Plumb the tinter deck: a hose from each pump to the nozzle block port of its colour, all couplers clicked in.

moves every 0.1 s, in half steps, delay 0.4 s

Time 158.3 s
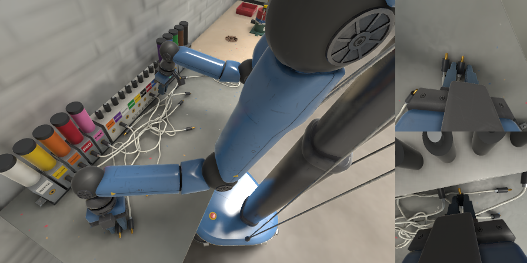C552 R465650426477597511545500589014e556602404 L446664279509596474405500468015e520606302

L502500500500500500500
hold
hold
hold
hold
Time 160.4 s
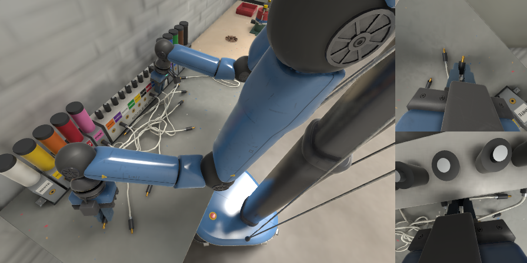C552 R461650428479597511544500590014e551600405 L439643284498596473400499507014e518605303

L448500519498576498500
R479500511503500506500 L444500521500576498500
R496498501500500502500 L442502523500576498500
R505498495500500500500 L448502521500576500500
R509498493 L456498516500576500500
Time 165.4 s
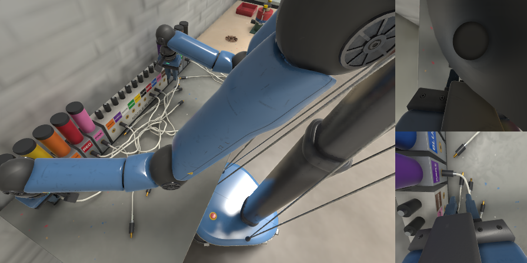C552 R477643446507598519593500464024e547597411 L395651300475596513545500589014e489595300

R504496499 L508496497
hold
hold
R502498500500502500500 L510496497
R504498499500502500497 L511496495500500498510
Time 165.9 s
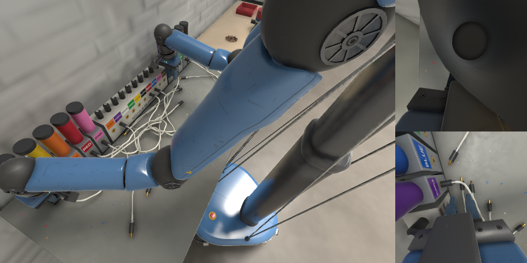C552 R477644448509598517588500452024e546597412 L395651300474596512545500589014e490596300

L511496495
hold
hold
R502498498 L504496498
R497504494504500501500 L504488498
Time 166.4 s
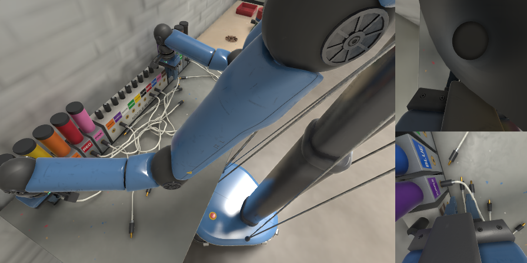C552 R477644448510598516588499452024e546597412 L395651300474596513545500589014e491596300

R493512491508500503500 L508474499500502500500
R492524485514502502500 L526460515500516500500
R494534481517502504500 L546452532500532498500
R498544486513500504500 L563462551498546498500
R499550494 L568478562498554498500
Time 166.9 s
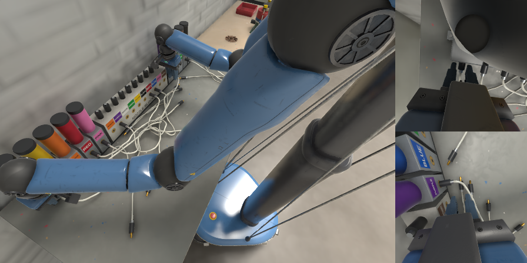C552 R477645447509598519588501452021e547597411 L398649299475596512545500589024e492597299

R500542498 L571490570498558496500
R500528502 L570496572498560496500
R510518515500504500500 L567498570498560496500
R520514530500508500500 L569498568498560498500
R522514533500506500500 L571498570498560498500
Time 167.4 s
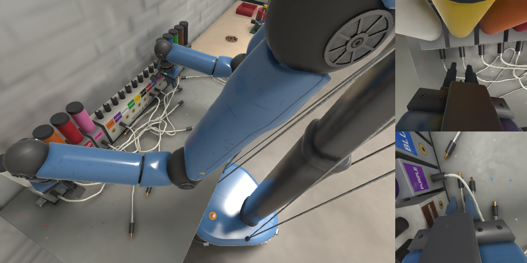C552 R476656444507596528587508452021e549599408 L412640311482596519575501566024e502601303

R520516528500504500500 L571498570498560498500
R512516519500504500500 L567498568498558498500
R505514509 L563498565498556498500
R503510506500500498500 L551498552498544500500
R502504504500498498479 L537500536500530500500
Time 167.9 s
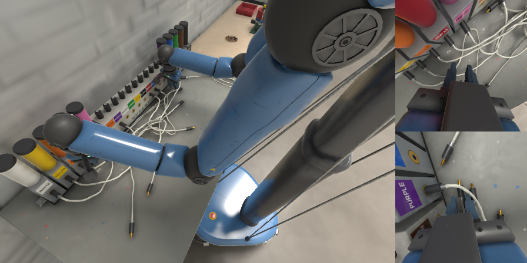C552 R479661450508596528585508448021e550599409 L431639330496597522599501515024e511604307

L521498520500518500500
L509498509
L502498504500502500500
hold
L500500500
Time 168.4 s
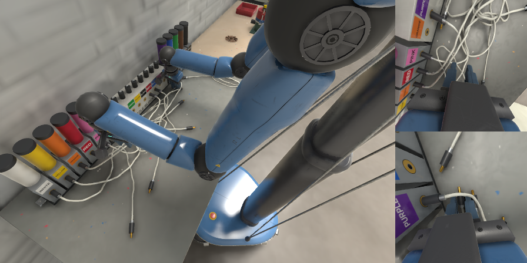C552 R480663452509596527585507447021e550599410 L445639344505598520596501473024e515605309

hold
hold
hold
hold
hold
L498500502
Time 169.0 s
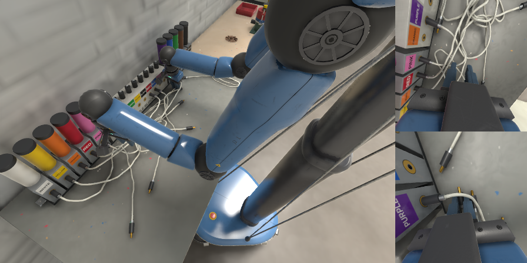C552 R480663451509596527585507447014e550599410 L445639345505598520596501472024e515605309

L497500504
L498500502
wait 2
R497494488 L513500510500508500500
R491484475500496500500 L533502522502516500500
R488462467498492500500 L557502535502528500500
R488440465498486498500 L576502547502538500500
R492424481498480496500 L587506551504544499500
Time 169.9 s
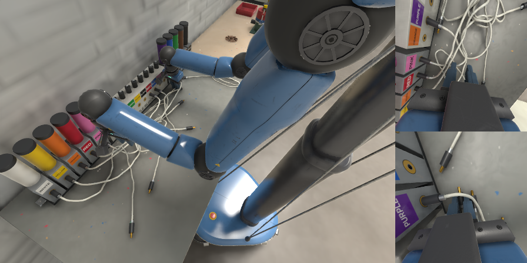C552 R480663451509596528585507447014e550599410 L446639346506598520595501469024e515605310

R500422502497472494500 L589510553504546498500
R511448523498456496500 L588516555503548496500
R519478536499440496500 L584520558501548496500
R521494542499434496500 L584520558501548496500
R523496541500432498500 L586520558501548496500
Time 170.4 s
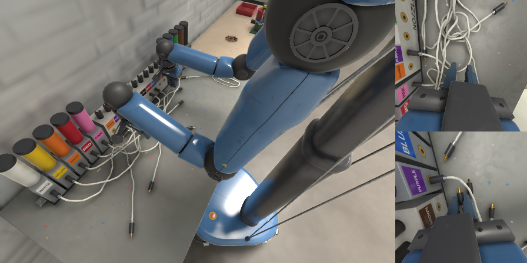C552 R478649445507596527591505459014e550599408 L464640357512597519581501442024e525606309

R525498541502432498500 L586520556501548496500
R525498539502434498500 L579518552502546498500
R523500539502432498500 L562514543502536498500
R523500539502432498500 L544508531502524498500
R519504538502432498500 L525504519502514498500
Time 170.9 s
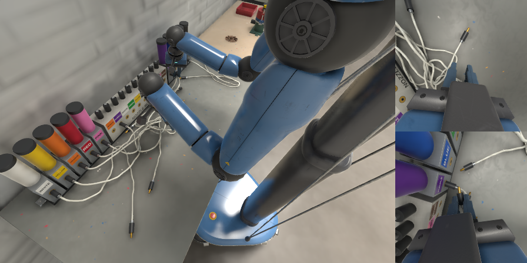C552 R483644455494596527599502516014e560602409 L488646373523597511546500411024e528606309

R515512536502434500500 L509502509
R508524531502444500500 L502500502
R499532524502454500500 L500500500500500500500
R496524515502470500500 L500500500
R497512506502486500500
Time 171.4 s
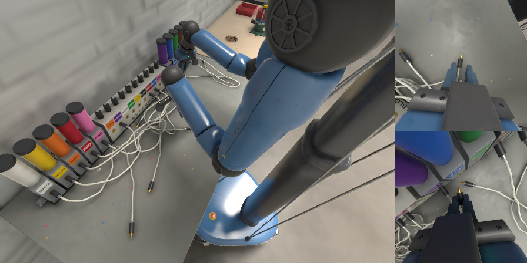C552 R489644465480596519569500572014e566604411 L500649382526596506522500402024e528606312

hold
hold
hold
hold
R493502507
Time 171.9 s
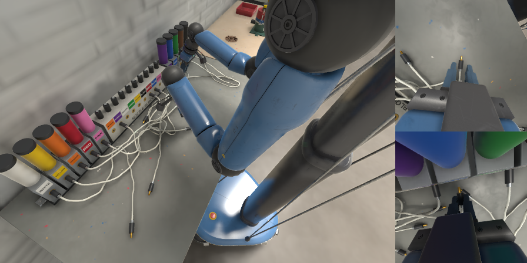C552 R488650470475596513545499589014e566603413 L501649382527596506522500402024e528606312

R483502512498500500500
R483500512
R487500508
R489500505
R491498505
R493500505
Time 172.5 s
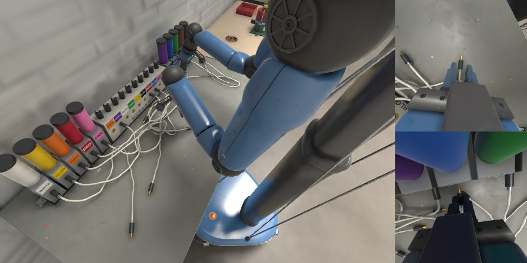C552 R486650472475596513545500589014e563602415 L501649382526596506522500402024e528606312

hold
R495500505
hold
L498502500
L498510498500498500500
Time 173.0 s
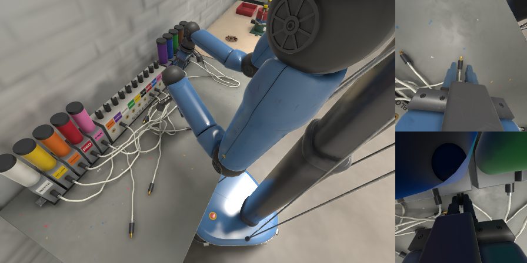C552 R484650472475596512545500589014e562602416 L501649381526596506522500402024e528606312

L496524499500494498500
L494544497500490498500
L492558497500488500500
L494556499500492500500
L496542501
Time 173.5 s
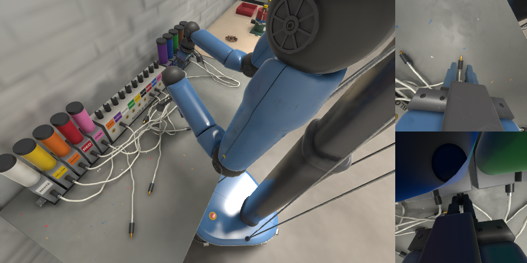C552 R484650472475596512545500589014e561602416 L500651381527596506524500403024e528606311

L498524500
L498510500
L498504502
hold
hold
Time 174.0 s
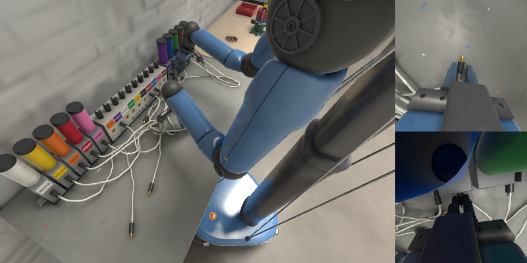C552 R484650472475596512545500589014e561602416 L499663381527596508530500404024e528606310

L498500500500500500476
hold
hold
hold
hold
hold
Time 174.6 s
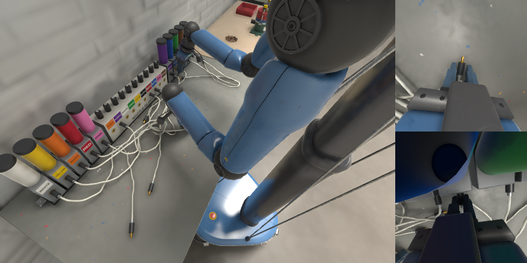C552 R484650472475596512545500589014e561602416 L499664381527596508530500404024e529606310

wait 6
L496484502501502504500
R493500505 L492460503499504508500
R491500507 L486430504498504514500
R487500510 L479410507496500519500
R483500510 L462414519496478515500
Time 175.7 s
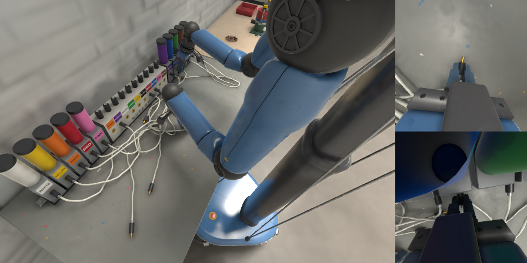C552 R484650472475596512545500589014e561602416 L499664381526596508529500404014e529606310

R476500515505500505500 L445432531495452507500
R464502521505500509500 L436458536496434501500
R451502526507500511500 L436480538500426498500
R451500528507500511500 L434492537501424496500
R457500526 L431496531503424496500
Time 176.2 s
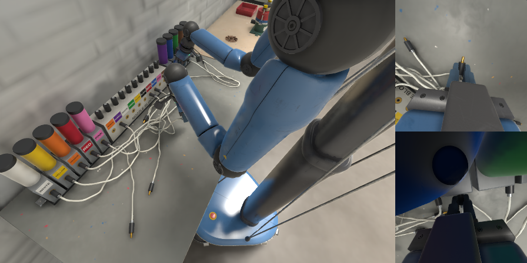C552 R483650473475596512545500589014e560601417 L493643383513599508539502408014e525605315

R478498517505500507500 L428500521503422496500
R497496506502500502500 L427502511504422498500
R504496499 L431504497504424499500
R508496497502500502500 L437502484504424499500
R508496497 L443500477504422501500
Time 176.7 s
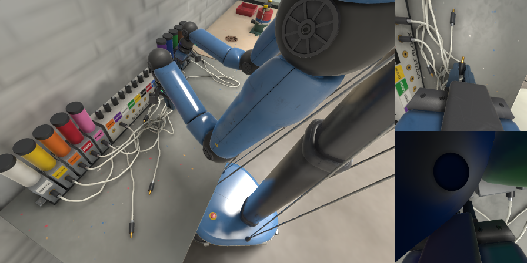C552 R482651474475596512545500589014e559600418 L475638391506598517593500463014e518603322

L444500471504424503500
L442500457504426503500
L438502439504428503500
L442504421502436504500
L446504410502444504500
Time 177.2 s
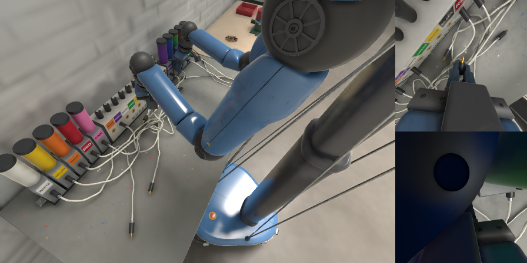C552 R482651474475596513545500589014e560601417 L458639388494598521596500529014e516603321

L446510408501448504500
L447522416501454504500
L457540449499470504500
L470552484498488502500
L482538500
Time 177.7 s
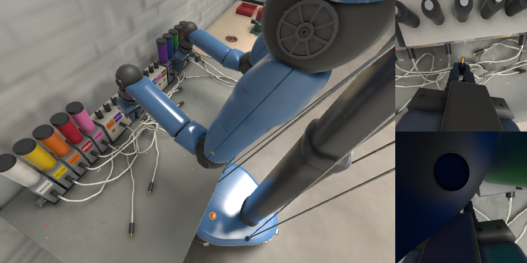C552 R482651474475596513545500589014e560601417 L440641367479596515557499582014e517605314

L494516503500500502500
L500504500
hold
hold
hold
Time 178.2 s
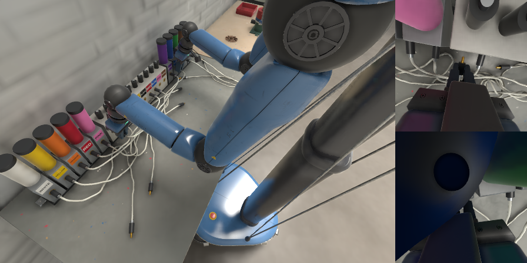C552 R482651474474596513545500589014e560601417 L432651361476596512544500590014e515604314

L499494504500502502500
L493492507
L491494507
L491496507500504502500
L491496507
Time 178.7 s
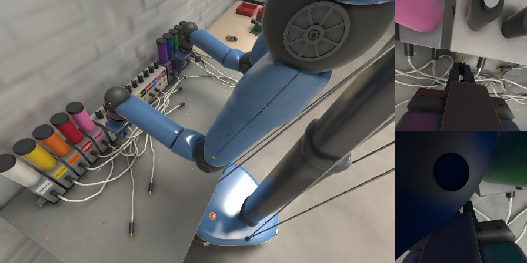C552 R482651474474596513545500589014e560601417 L431651361475596512544500590014e515604314

L493496505
L495496505
hold
hold
R500496500497500494500 L487496508501502504500
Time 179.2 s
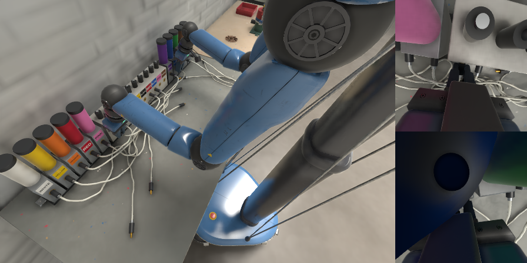C552 R482651474474596513545500589014e560601417 L429651362475596512545500590014e513603315

R487498508497500490500 L475496513
R462500521500500498500 L457498526503502510500
R440502534505500509500 L440500534506502513500
R436504536 L438500536
R445504531 L451498530
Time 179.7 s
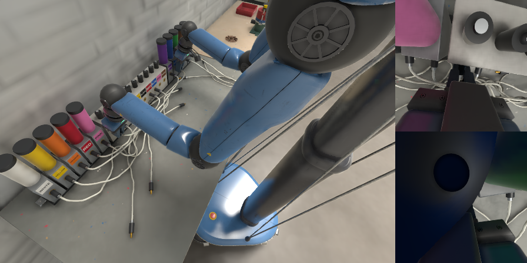C552 R482651474478597511545500589014e557600419 L428651363475596512545500589014e511603317

R472502518505500505500 L474498517503502506500
R501500504502500502500 L501496504502502502500
R510500499502500502500 L510496499500502502500
R513500494 L514496496500502502500
R510500497500500500500 L512496497
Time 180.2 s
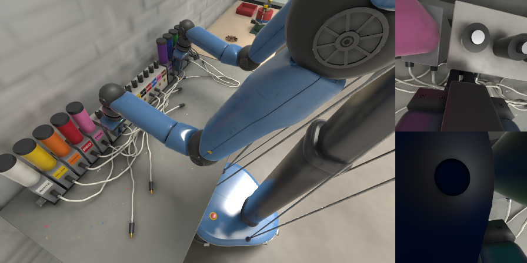C552 R481651474480597510545500589014e555598421 L426651363474596512544501590014e508602318

R508500497
hold
hold
R511500495500500500510 L512496497500502498510
hold
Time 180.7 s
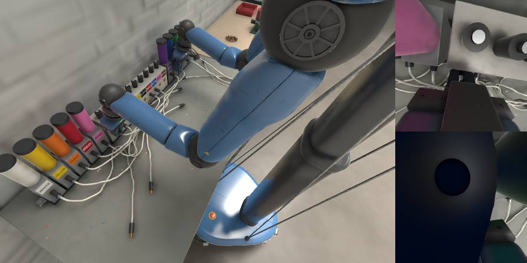C552 R481651474479597510545500589014e557600419 L426651363474596513544500590014e511603316

R513500494500500498500 L513496494
hold
hold
hold
R498498500 L500498502
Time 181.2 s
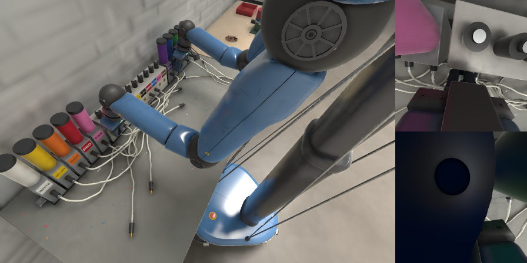C552 R481651474478597511545500589015e558600419 L427651363475596513544500590024e512603316

R500486500 L502484500
R503470494500498500500 L509466493500496500500
R498456468502484498500 L522454465500476500500
R488450439503468496500 L530452438500454500500
R478464420505458495500 L530464420502438500500
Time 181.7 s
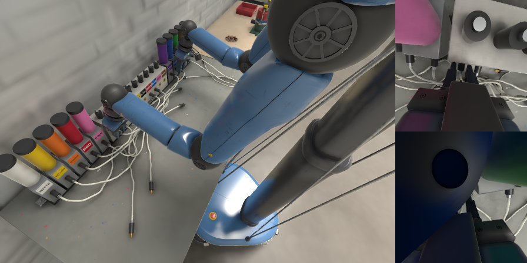C552 R483649473479597510545500589024e559600418 L429649363474596513545500589024e512603315

R466482409505450495500 L525482412502430498500
R460492406505448495500 L523492410500426498500
R456492409507448495500 L523496412500426500500
R458492411508450497500 L525498414500428500500
R458488411508450499500 L527498412500426498500
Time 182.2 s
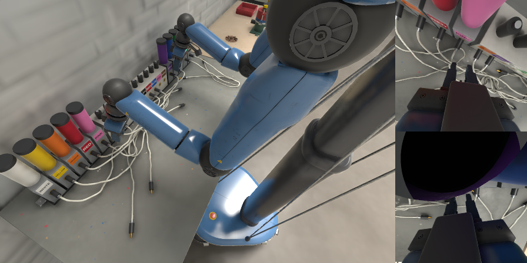C552 R479640456480598508515495599024e558601413 L436639346472596502502499600024e520605310

R458486409506452499500 L529498410500426500500
R456484409506452499500 L527500410500428500500
R456486409508452501500 L525504412498428500500
R456490411508452501500 L525506414498426500500
R455498413506448501500 L527510414500426500500
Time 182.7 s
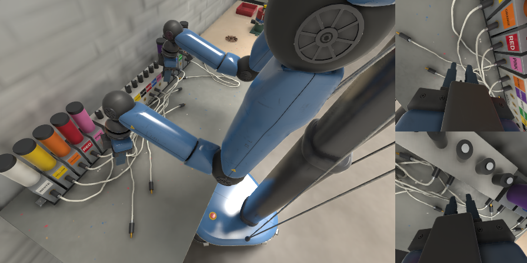C552 R467637431479598505467488594024e554601407 L443638321478596484436498577024e528606305

R455506415506446503500 L527512414500428500500
R459524418507446505500 L527512414500428500500
R463534428507448505500 L526512418500432500500
R473528445504458503500 L520508433498444500500
R481516460502470504500 L514504452498460500500
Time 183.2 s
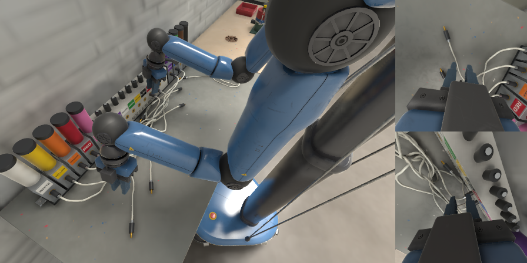C552 R455636406477597502427481566024e546598401 L450641297494596473402498518024e530606304

R489508477502484504500 L509502475500478500500
R497504490500494502500 L505500489500490500500
R500500498
R500498502500500500500
hold
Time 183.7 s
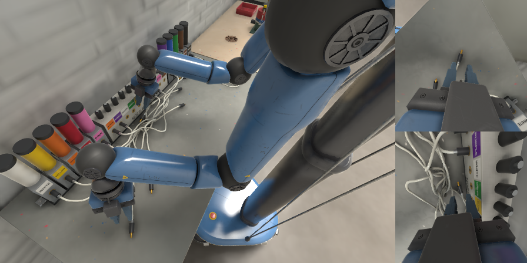C552 R448642392473596498410476536024e543596397 L455643281506596474404498472024e529606303

R500500500
R498502498500500500497
R494506497502498502500 L500500500
R487512494506498503500
R478526487510498503500
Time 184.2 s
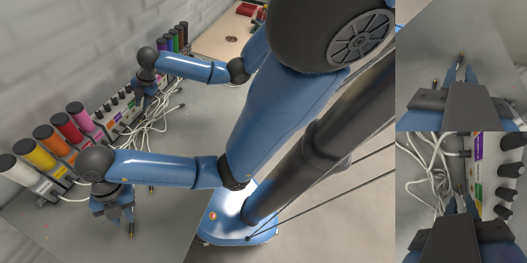C552 R448642392473596498410476536024e543596397 L455643281506596473405498470024e529606303

R470538484511496505500
R476550487509496505500
R491558495504498503500
R500558498500496502500
R506554499500494502500
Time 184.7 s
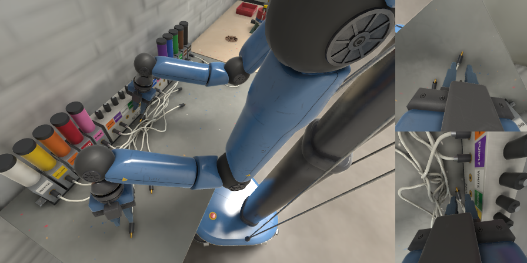C552 R443648389471596503410471532021e540595394 L455643281506596473404498470024e529606303

R506536499
R504522499500498500500
R501514504
R503504510500502498500
R506500515500504500500
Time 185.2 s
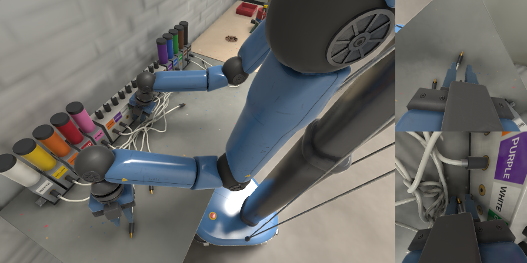C552 R443661388468595504409469528021e539594394 L456643281506596473404498470024e529606303

R511500521500506500500 L502500500
R515500524498508498500 L502514500500504500500
R515500522494508497500 L502532498500510498500
R516500516489504493500 L503556496500516498500
R517502510487500490500 L503574494500520498500
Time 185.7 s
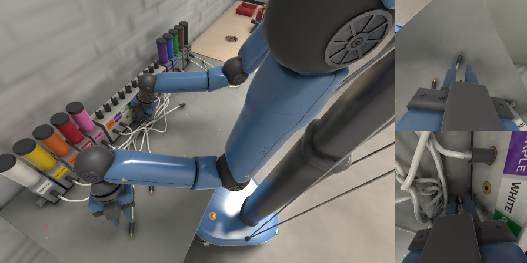C552 R443663391469595505410469530021e541595395 L455643281506596473404498470024e529606303

R517502504486500488500 L501574496500516498500
R516502500486498488500 L502562498500508500500
R512502500489498491500 L502538500
R508502501495498495500 L502516502
L500504502
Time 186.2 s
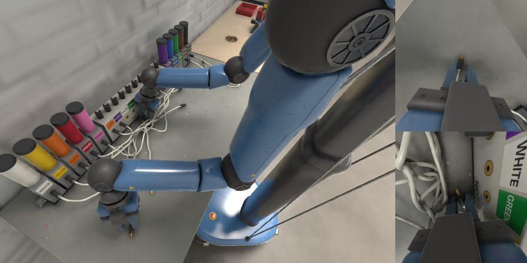C552 R448664395476597496409479536021e541595398 L456659279505596473401500484024e532606304

R504500501500500498500
R502500502500500498490 L500500500502500500476
R500500500500500500490
R502500500500500500490
R502500502
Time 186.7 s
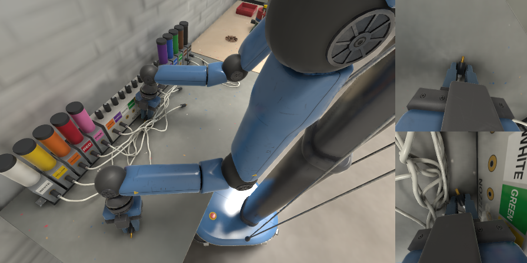C552 R449664395480598491408485537021e540595399 L456664279504596472401500485024e533606304

R502500502500498500492
R502500500500500500493
R500500500500500500493
hold
hold
